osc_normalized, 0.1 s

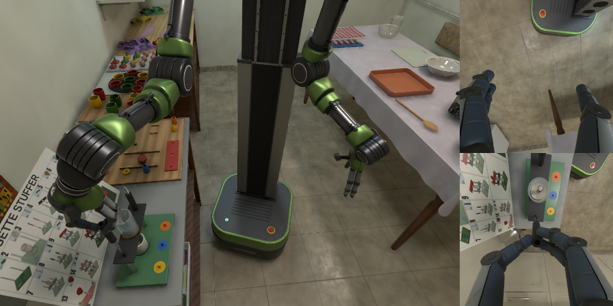R 703 -255 290, -2 2 -100, -48 88 2, 5, tips 0 -13 144, 12 9 146, -12 10 146. L 170 390 24, 0 0 -100, -100 0 0, 126, tips 0 75 145, 12 -74 147, -12 -74 147. Base. Camera 906 117 809, -68 -20 -70, -26 96 -2

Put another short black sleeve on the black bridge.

[-0.001, 0.000, -0.107, 0.000, 0.000, 0.000, 1.00, 0.000, 0.000, 0.000, 0.000, 0.000, 0.000, 0.000, 0.000, 0.000, -0.002, 0.001, 0.000, 0.000, 0.000, 0.000, -1.00, 0.000, 0.000, 0.000, 0.000, 0.000, 0.000, 0.000, 0.000, 0.000, 0.000, 0.000, 0.000]
